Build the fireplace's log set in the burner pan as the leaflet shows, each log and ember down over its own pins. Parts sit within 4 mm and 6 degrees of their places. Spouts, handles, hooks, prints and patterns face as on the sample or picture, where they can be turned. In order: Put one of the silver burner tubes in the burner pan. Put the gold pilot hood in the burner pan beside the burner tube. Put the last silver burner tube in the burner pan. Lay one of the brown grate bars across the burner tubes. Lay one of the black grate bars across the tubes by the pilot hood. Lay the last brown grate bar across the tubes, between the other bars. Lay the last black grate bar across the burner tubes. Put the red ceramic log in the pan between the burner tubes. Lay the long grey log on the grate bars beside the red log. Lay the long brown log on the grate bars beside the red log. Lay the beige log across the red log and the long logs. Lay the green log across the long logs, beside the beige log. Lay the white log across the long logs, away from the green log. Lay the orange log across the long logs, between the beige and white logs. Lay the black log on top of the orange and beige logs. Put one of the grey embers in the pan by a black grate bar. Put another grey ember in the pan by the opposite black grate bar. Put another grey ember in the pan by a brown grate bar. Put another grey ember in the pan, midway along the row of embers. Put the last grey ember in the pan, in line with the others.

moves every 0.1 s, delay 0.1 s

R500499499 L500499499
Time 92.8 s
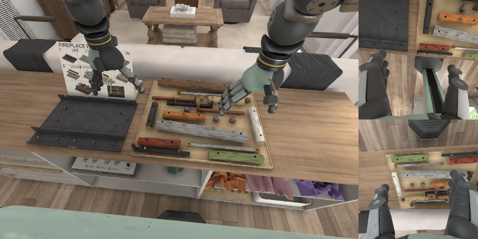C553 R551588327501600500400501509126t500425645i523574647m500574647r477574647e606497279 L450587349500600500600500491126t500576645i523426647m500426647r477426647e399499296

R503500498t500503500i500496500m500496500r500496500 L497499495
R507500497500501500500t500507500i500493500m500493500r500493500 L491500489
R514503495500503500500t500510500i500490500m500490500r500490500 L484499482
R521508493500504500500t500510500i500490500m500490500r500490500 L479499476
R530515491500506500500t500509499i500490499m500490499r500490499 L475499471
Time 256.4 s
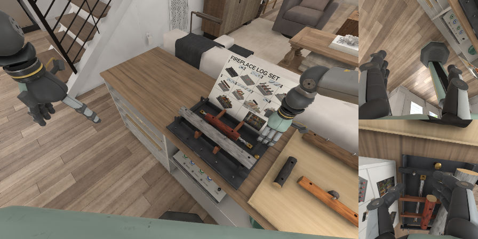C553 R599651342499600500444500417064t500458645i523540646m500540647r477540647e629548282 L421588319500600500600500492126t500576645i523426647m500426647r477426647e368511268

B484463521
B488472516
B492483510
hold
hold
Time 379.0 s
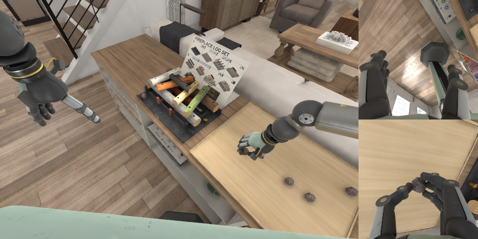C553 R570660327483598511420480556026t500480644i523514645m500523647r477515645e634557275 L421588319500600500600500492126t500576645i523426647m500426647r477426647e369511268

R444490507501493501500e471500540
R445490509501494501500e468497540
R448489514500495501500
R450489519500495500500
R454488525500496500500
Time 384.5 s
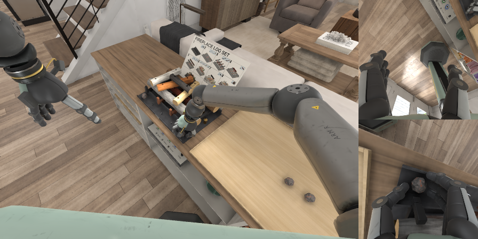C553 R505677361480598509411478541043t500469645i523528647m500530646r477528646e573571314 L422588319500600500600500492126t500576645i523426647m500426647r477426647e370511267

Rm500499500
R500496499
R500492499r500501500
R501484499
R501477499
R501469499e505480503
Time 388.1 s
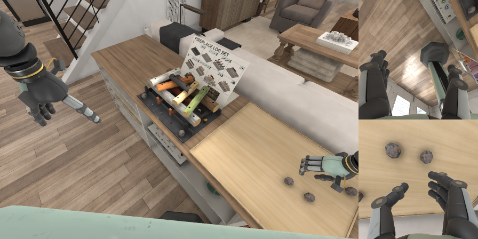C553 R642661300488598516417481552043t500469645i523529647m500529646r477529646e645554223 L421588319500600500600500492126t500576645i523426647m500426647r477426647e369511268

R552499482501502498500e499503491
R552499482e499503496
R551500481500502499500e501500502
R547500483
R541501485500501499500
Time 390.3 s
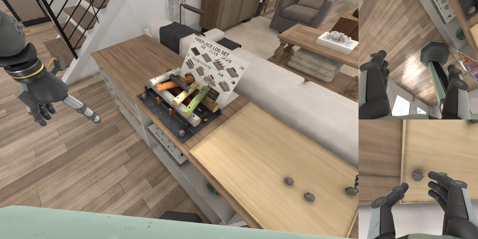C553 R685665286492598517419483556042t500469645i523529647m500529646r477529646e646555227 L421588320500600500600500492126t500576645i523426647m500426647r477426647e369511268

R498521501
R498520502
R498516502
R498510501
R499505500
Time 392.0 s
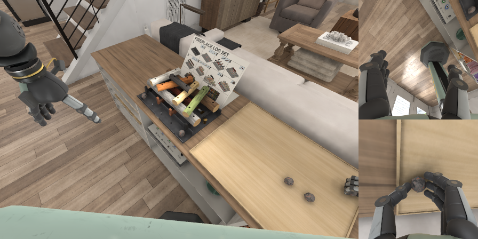C553 R684676288492598518419483556029t500476645i523521647m500523647r477519646e646558233 L421588319500600500600500492126t500576645i523426647m500426647r477426647e369511268

Rt500511497m500493498r500496499
Ri500497499m500491498
Ri500497499m500489497r500497499
Rm500488497
hold
R499496499i500499500r500499500
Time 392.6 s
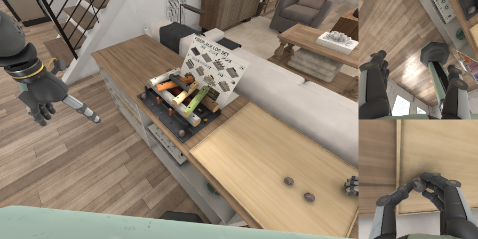C553 R684676287492598518419483556027t500480644i523516645m500525647r477515645e646558233 L421588319500600500600500492126t500576645i523426647m500426647r477426647e369511268

R499492499
R495487500
R488483502
R478481503
R467481505
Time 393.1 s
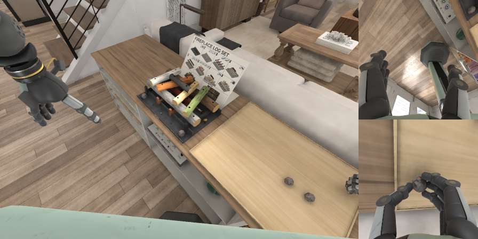C553 R679670288492598518419483556027t500480644i523516645m500525647r477514645e645556226 L421588319500600500600500492126t500576645i523426647m500426647r477426647e369511268

R458481508
R452481509
R454483509
R463486506
R474491504
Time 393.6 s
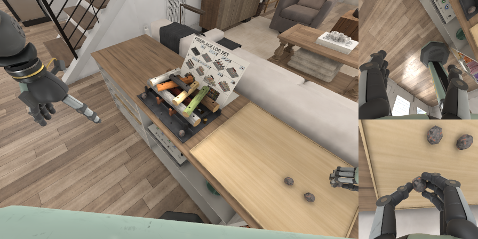C553 R657661293492598518419483556027t500480644i523516645m500525647r477514645e645554217 L421588320500600500600500492126t500576645i523426647m500426647r477426647e369511268

R485496502
R492499501
hold
hold
hold
hold
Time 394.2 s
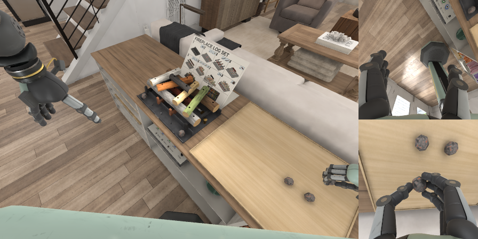C553 R653660294492598518419483556027t500480644i523516645m500525647r477514645e645553217 L421588320500600500600500492126t500576645i523426647m500426647r477426647e369511268

Ri500499500m500487496 B500501500
B503504498
B508511495
B513519492
R497498501 B519528488
B524534485
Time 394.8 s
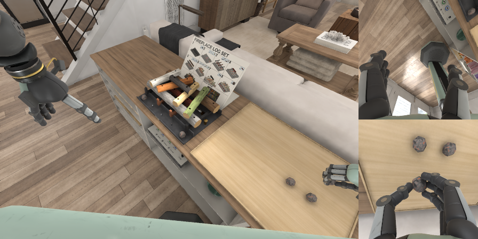C553 R652660294491598518419483556027t500480644i523515645m500524647r477514645e642554218 L421588320500600500600500492126t500576645i523426647m500426647r477426647e366511271

B528540482
B531545480
B535550478
B537552477
B539555476
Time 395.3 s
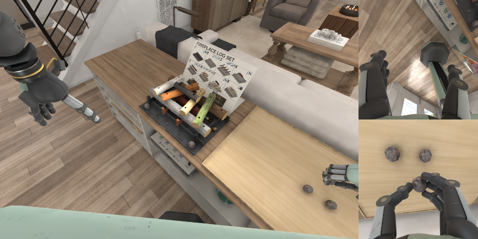C553 R653660294492598518419483556027t500480644i523515645m500524647r477514645e644553217 L421588320500600500600500492126t500576645i523426647m500426647r477426647e369511269

B539556475
B539555475
B539555475
B537552477
B534549479
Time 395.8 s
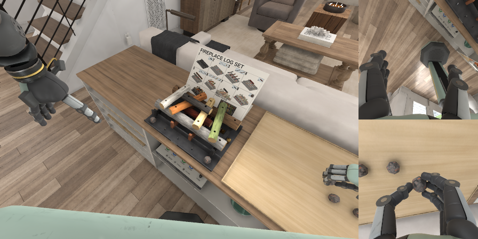C553 R653660294492598518419483556027t500480644i523515645m500524647r477514645e642553217 L422588320500600500600500492126t500576645i523426647m500426647r477426647e367511271

B531545480
B527540482
B523533485
B518525489
B513518492
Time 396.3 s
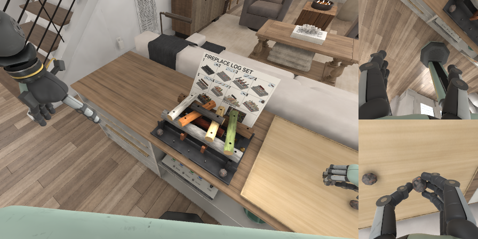C553 R653660293492598518419483556027t500480644i523515645m500524647r477514645e646553216 L422588319500600500600500492126t500576645i523426647m500426647r477426647e370511267

B507511495
hold
hold
hold
hold
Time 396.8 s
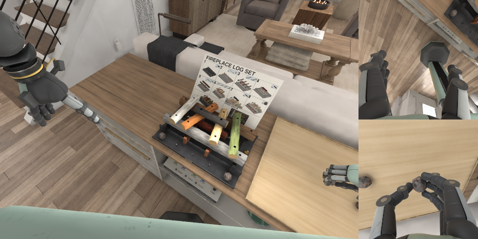C553 R653660294492598518419483556027t500480644i523515645m500524647r477514645e644553217 L421588319500600500600500492126t500576645i523426647m500426647r477426647e369511268

hold
hold
hold
hold
hold
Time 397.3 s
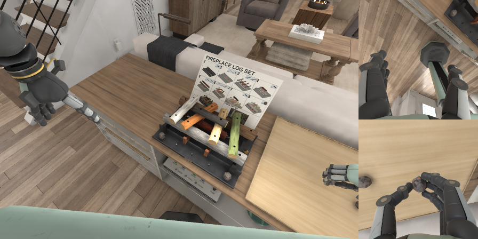C553 R653660294492598518419483556027t500480644i523515645m500524647r477514645e645553216 L421588319500600500600500492126t500576645i523426647m500426647r477426647e369511268

hold
R496498501t500507499m500486496
R490496504
R482494507
R475492510
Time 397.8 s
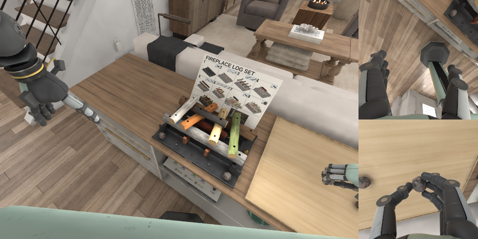C553 R650659295492598518419483556027t500479645i523515645m500524647r477514645e645553217 L421588320500600500600500492126t500576645i523426647m500426647r477426647e369511268

R465490515501500501500t500507498m500489497
R458488518t500506498i500501500m500490497
R453486520501500501500t500505499r500501501
R451485521i500502501m500491498
R450484522501500501500t500504499
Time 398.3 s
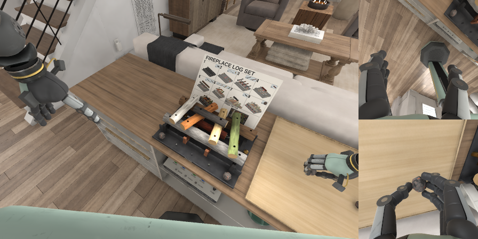C553 R627653306491598520419481556027t500479646i523516645m500524647r477515646e646553224 L421588320500600500600500492126t500576645i523426647m500426647r477426647e369511268

R450484522m500492498r500501500
R450483522500499502500i500501500
R450483522t500503498i500501500m500493498r500501500
R451483521501500501500e496497541
R451483521i500501500e494495544
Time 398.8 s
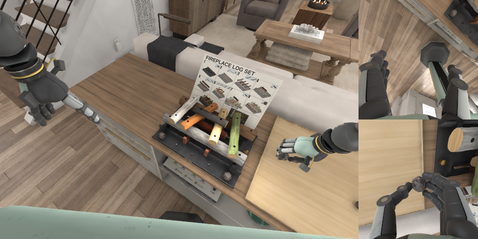C553 R603645317489597520419480555028t500478645i523517646m500524647r477516646e645554243 L421588319500600500600500492126t500576645i523426647m500426647r477426647e369511268

R450483521501500501500t500506498i500499500m500491498r500499500e491495546
R450485519t500510497i500498499m500489497r500498499e487496548
R449487517501500501500t500511497i500497499r500497499e483496548
R448490515m500488497e479496549
R446493513e475497549
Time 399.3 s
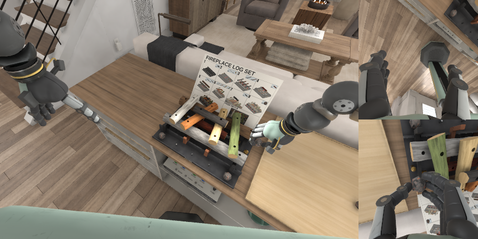C553 R575637328488597522420478555027t500480645i523516645m500524647r477514645e637551269 L421588319500600500600500492126t500576645i523426647m500426647r477426647e369511268

R446495511t500508498m500489497e470497550
R445496510t500506498i500501500m500490497r500501500e466499549
R445497510t500505498e463498545 Le501498502
R445498509500500501500t500504499r500502501e459499543
R445498509i500501501m500491498e456496540
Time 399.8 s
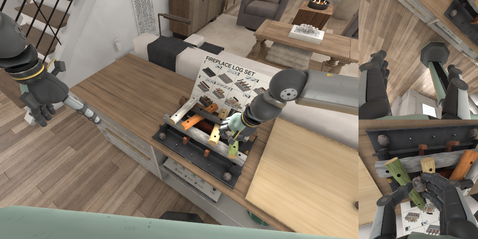C553 R546636334488597522420478555027t500480645i523516645m500524648r477514645e618550294 L422589319500600500600500492126t500576645i523426647m500426647r477426647e369512268

R444497509m500489497e452489537
R446497509e451488532
R447498509m500491498e449496528
R448498509e451498523
R452502508t500504499i500501500m500492498
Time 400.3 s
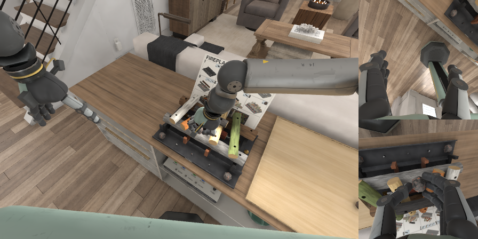C553 R516635340488597522420478555027t500479645i523517646m500524647r477515646e591546311 L422588319500600500600500492126t500576645i523426647m500426647r477426647e370511267

R460506507r500501500
R470510505t500503499
R479515503
R489522501
R495526500t500505499m500491498
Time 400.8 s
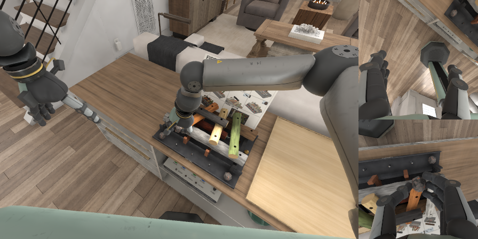C553 R498642343488597522420478555028t500478645i523518646m500523647r477516646e576551316 L422588319500600500600500492126t500576645i523426647m500426647r477426647e370511267

R499528499t500506498m500491497
R501528499i500499500r500499500
R502528499
R501528499
R501528499
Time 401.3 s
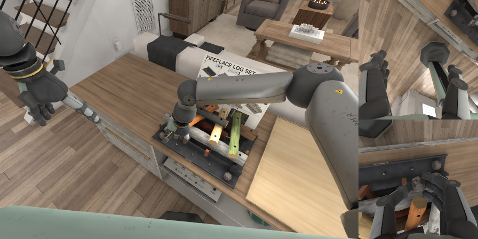C553 R497656343488597522420477555027t500478645i523517646m500523647r477515646e574561316 L422588319500600500600500492126t500576645i523426647m500426647r477426647e370511267

R501525499
R501521499
R501516499
R501511499
R501506498
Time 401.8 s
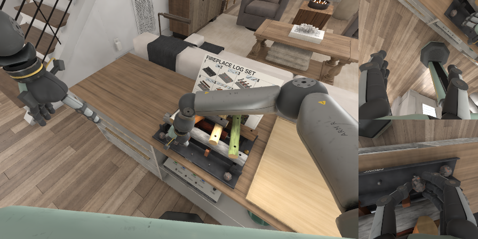C553 R497669343488597522420477555027t500479645i523517646m500523647r477515646e573568315 L422588319500600500600500492126t500576645i523426647m500426647r477426647e370511267

R501502499
hold
hold
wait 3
R502499499
hold
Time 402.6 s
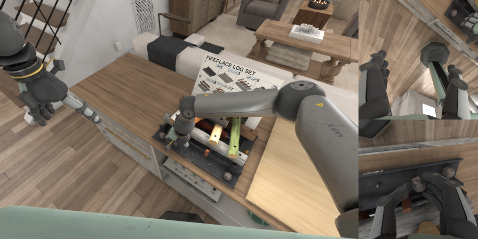C553 R498670343487597522420477555027t500479645i523517646m500523647r477515646e573569315 L422588319500600500600500492126t500576645i523426647m500426647r477426647e370511267

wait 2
R501500499
R501502499
R501504499
R501506499
R501507499500499500500
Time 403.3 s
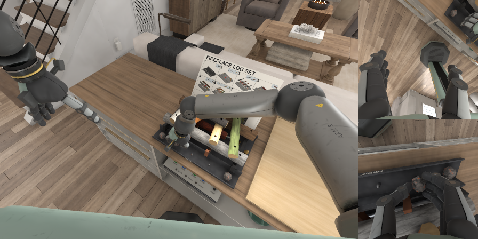C553 R498671343487597522420477555027t500479645i523517646m500523647r477515646e573570314 L422588319500600500600500492126t500576645i523426647m500426647r477426647e370511267

R501508498
R500509498
R500508499
R501506500
R501504499
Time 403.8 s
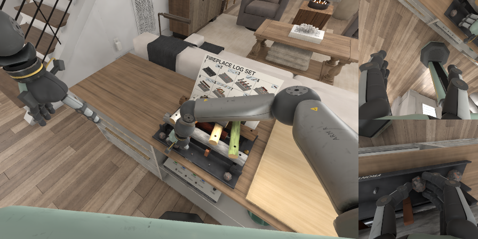C553 R498676343487597522419477554027t500479645i523517646m500523647r477515646e573573314 L422588319500600500600500492126t500576645i523426647m500426647r477426647e370511267

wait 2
Rt500502500m500495499
Rt500499500m500499500
Ri500501500m500501500r500501500
Rt500499500
Rt500499500i500502500m500501500r500502500
R501500499t500498500i500502500m500501500r500502500
Rt500494500i500506500m500505500r500506500
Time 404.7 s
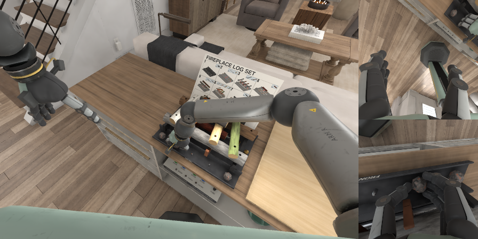C553 R498677343487597522419477554031t500477645i523518646m500526647r477517646e572573314 L422588319500600500600500492126t500576645i523426647m500426647r477426647e370511267

Rt500490499i500510500m500508499r500511500
Rt500488499i500510500m500506499r500511500
Rt500489500m500502500r500508501
Rt500491501m500498500
Rm500497500
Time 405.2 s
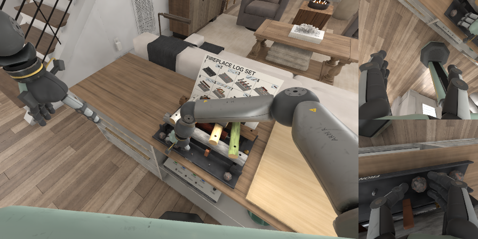C553 R498677343487597522419477554046t500468644i523529646m500532647r477528647e572573314 L422588319500600500600500492126t500576645i523426647m500426647r477426647e370511267

R501498499r500501500
R501495498
R501487499
R501477499t500503500
R500468499t500505500e505481503
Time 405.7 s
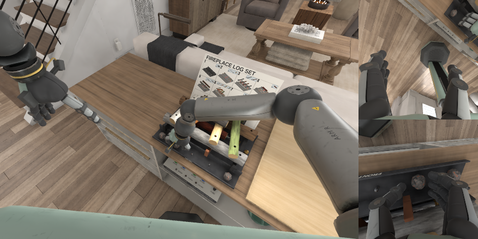C553 R498670343487597522419477554048t500464645i523529646m500530647r477529647e574570314 L422588319500600500600500492126t500576645i523426647m500426647r477426647e370511267

R501461499e504475504
R501456499e506474503
R503455498500500500500t500502500e506474502
R508458497e511476500
R516464494e518478498
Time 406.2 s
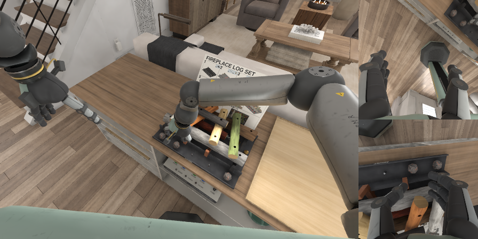C553 R500648342487597522419477554044t500468645i523530646m500530647r477529647e578558315 L422589319500600500600500492126t500576645i523426647m500426647r477426647e370512267

R527469492
R538476489
R546482487
R551489485500500500500
R554492485e548493475
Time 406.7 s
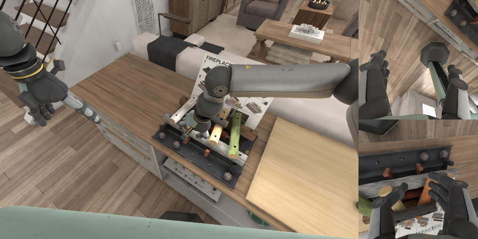C553 R523637336487597523419476554044t500468645i523530646m500530647r477529647e599550308 L422588319500600500600500492126t500576645i523426647m500426647r477426647e370511267

R554495485e548494470
R554497485e547499466
R555499484e546501461
R555500484e542500458
R554501484500500499500
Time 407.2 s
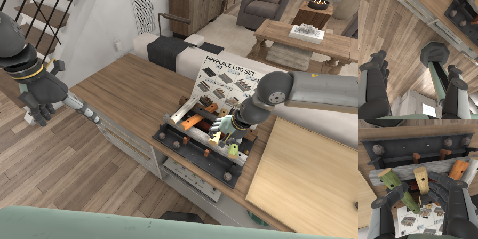C553 R549636329487597522419477554044t500468645i523530646m500530647r477529647e625548288 L421588319500600500600500492126t500576645i523426647m500426647r477426647e369511267

R555501485
R555503485
R555505485
R553506485
R552508484
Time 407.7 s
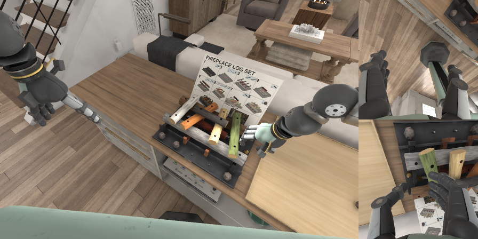C553 R581639321487597522419477554044t500468645i523530646m500530647r477529647e641551259 L421588319500600500600500492126t500576645i523426647m500426647r477426647e369511268

R552509483
R552511481501500499500
R551512480501500498500
R550512478
R549512476500501498500
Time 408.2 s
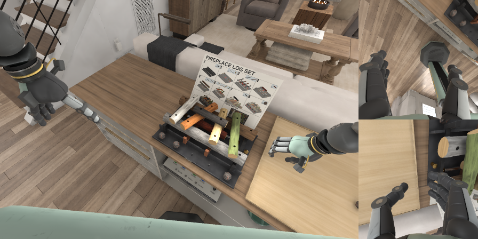C553 R606645311489597523419478554044t500468645i523530646m500530647r477529647e646553232 L421588319500600500600500492126t500576645i523426647m500426647r477426647e369511268

R548512475501501498500
R549512475501500498500e496502463
R548511475e495502469
R549510476501500498500e494501472
R549510475501501498500e495499476
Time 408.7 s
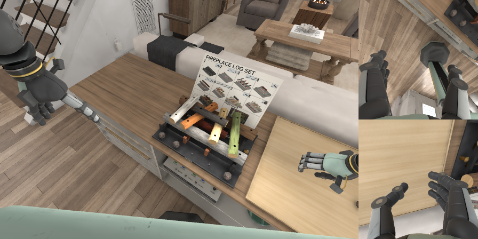C553 R633651298491597524419479554044t500468645i523530646m500530647r477529647e644554212 L421588320500600500600500492126t500576645i523426647m500426647r477426647e369511268

R548510475500501498500e494500480
R549510474500500498500
R549509475501500498500
R549509474501501498500
R549508474501501498500
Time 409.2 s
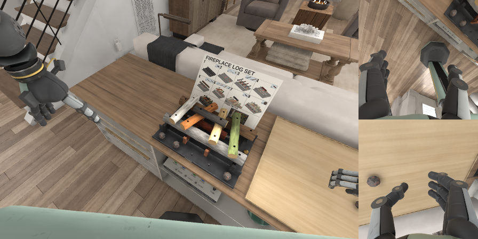C553 R660657285494597525419481555044t500468645i523530646m500530647r477529647e642553204 L421588320500600500600500492126t500576645i523426647m500426647r477426647e369511268

R547508475500500498500e500502500
R545509476500500498500
R540508480501500498500
R532507484
R522506488
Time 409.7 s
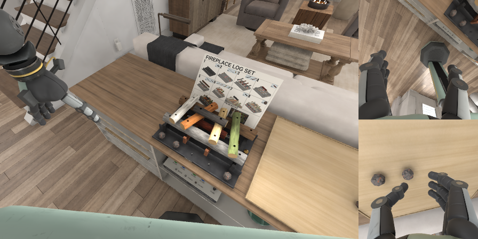C553 R684662273496596526418482554044t500468645i523530646m500530647r477529647e642553206 L421587320500600500600500492126t500576645i523426647m500426647r477426647e369511268

R512504493500501499500
R504502496
hold
R499499499500500499500
hold
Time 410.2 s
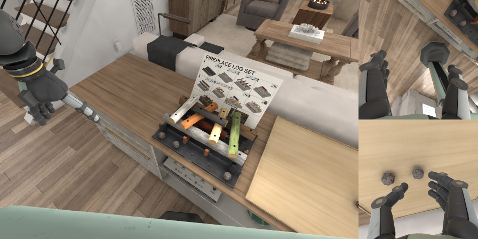C553 R687663272497596526418483555044t500468645i523530646m500530647r477529647e643553207 L421587320500600500600500492126t500576645i523426647m500426647r477426647e369511268

hold
hold
R499499499
R498499499
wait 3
R498503500t500502500m500499500r500499500
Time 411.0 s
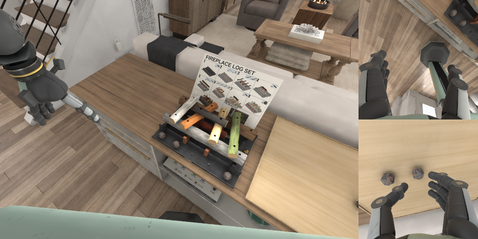C553 R686663272498596526418483555044t500468645i523530646m500530647r477529647e642553207 L421587320500600500600500492126t500576645i523426647m500426647r477426647e369511268

R497508500t500505499i500498500m500497500r500498500
R497515501t500501500i500500501m500499500r500499500
R497520502i500499500
R498521504
R499517504500500500500
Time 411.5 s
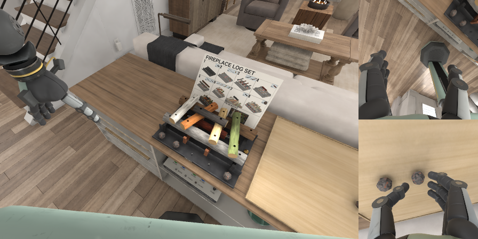C553 R685671273498597526418483555040t500470645i523529647m500528647r477528647e644554213 L421587320500600500600500492126t500576645i523426647m500426647r477426647e369511268

R499510502
R498505501
R499501500
hold
hold
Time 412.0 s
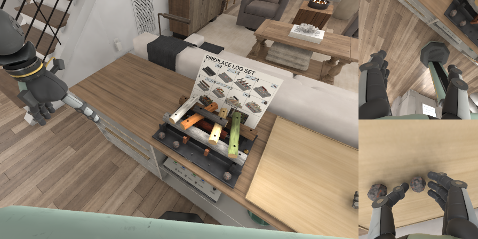C553 R685676274497597526418483555041t500470645i523528646m500529647r477528647e644555216 L421587320500600500600500492126t500576645i523426647m500426647r477426647e369511268

hold
Rt500504500i500497500m500496500r500497500
Rt500505500i500494500m500495500r500495500
Rt500505500i500491500m500495500r500495500
Rt500505500i500496500m500495500r500495500
Rt500505500i500496500m500494500r500495500
Rt500502500i500497500m500498500r500495500
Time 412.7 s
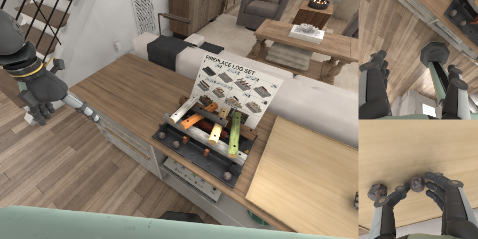C553 R685676274497597526418483555030t500476645i523521646m500523647r477522647e644555216 L421587320500600500600500492126t500576645i523426647m500426647r477426647e369511268

Rt500504499i500499500m500498499r500499500
Rt500508497i500498499m500496498r500499499
Rt500511497i500497499m500493498r500498499
Rt500509497
Rt500509497i500496499m500490497r500497499
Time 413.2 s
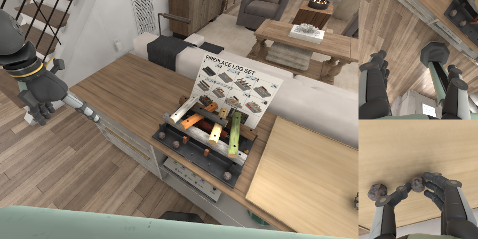C553 R685676274497597526418483555028t500479644i523518646m500524647r477519646e644555216 L421587320500600500600500492126t500576645i523426647m500426647r477426647e369511268

Rm500489497r500497499
Rm500488497
hold
hold
R499495499
R497491500
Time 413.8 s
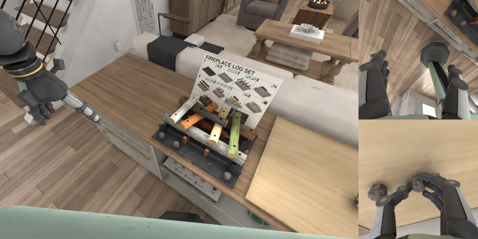C553 R685675274497597526418483555027t500480644i523515645m500525647r477516645e644555215 L421587320500600500600500492126t500576645i523426647m500426647r477426647e369511268

R491487503
R484484507
R474482512500501500500
R465482517
R458484521501501501500
